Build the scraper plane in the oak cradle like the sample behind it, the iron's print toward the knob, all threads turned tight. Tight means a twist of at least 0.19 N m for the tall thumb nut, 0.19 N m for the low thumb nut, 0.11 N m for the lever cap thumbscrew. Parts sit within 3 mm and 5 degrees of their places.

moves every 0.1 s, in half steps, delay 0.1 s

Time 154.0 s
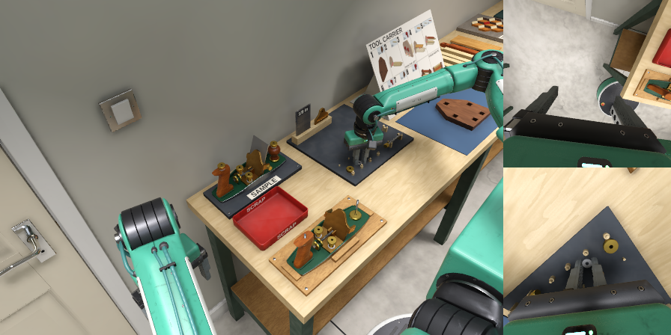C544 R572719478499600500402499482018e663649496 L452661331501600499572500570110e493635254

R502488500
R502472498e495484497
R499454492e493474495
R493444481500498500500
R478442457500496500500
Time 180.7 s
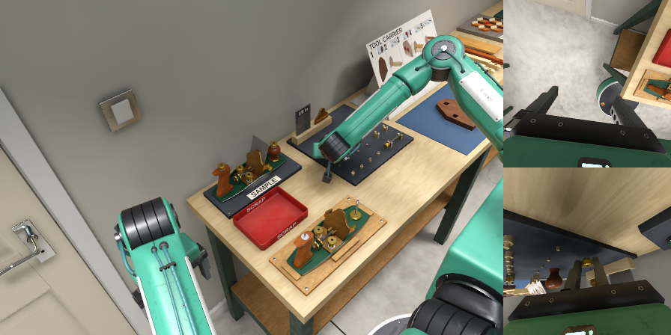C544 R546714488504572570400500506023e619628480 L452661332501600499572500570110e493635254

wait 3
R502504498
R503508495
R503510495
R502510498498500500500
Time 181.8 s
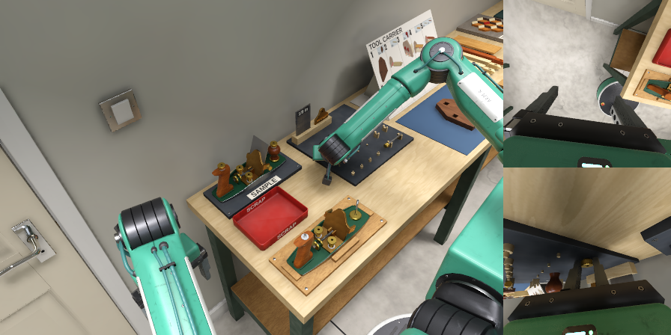C544 R546717488504573569400500506023e618629480 L452661332501600499572500570110e493635254

hold
hold
R504502501500500500513
hold
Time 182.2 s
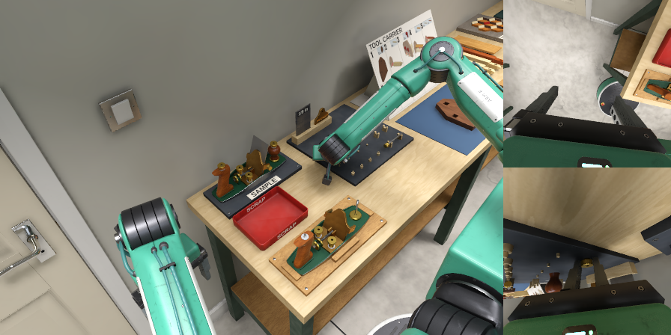C544 R546717488504572569400500506030e618628480 L452661331501600499572500570110e493635254

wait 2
R502498500
R503492491
R501482484498498500500
R500472476491492496500
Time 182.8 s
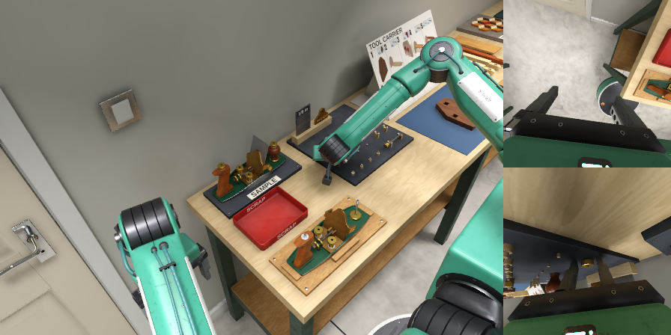C544 R546717487504573569400500507036e618628480 L452661332501600499572500570110e493635254

R500466476483482487500
R501472486472472481500
R504480497465464476500
R503484506464460478500
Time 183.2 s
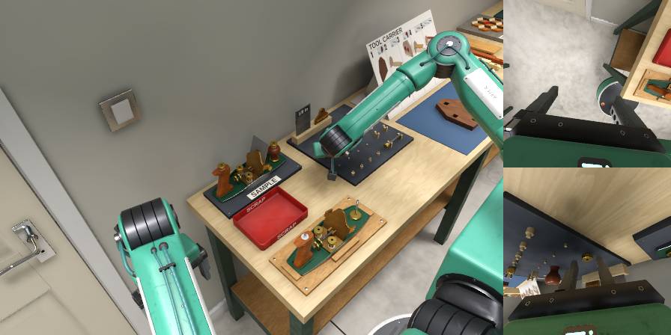C544 R545711483503582557401511489036e625625482 L452661331501600500572499570110e493635254

R503486506466460482500
R503490506473468487500
R503492506478474490500
R501494506481474493500
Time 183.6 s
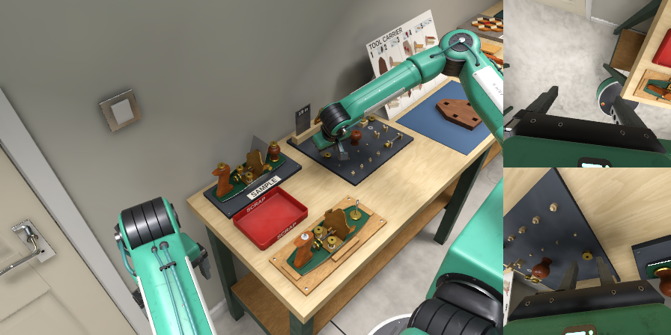C544 R546708484502592540409518463036e630627485 L453661332501600499572500570110e493635254

R503494508481472493500
R504494509474466492500
R504494511468458493500
R504498511469458495500
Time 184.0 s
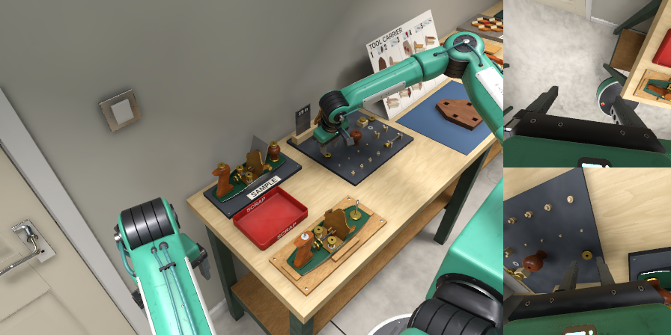C544 R546707486501598521423514437036e637633489 L452661331501600500572500570110e493635254

R506504509473462497500e512528512
R503514506480472500500e503522508
R502522502486480501500e499524506
R502520500
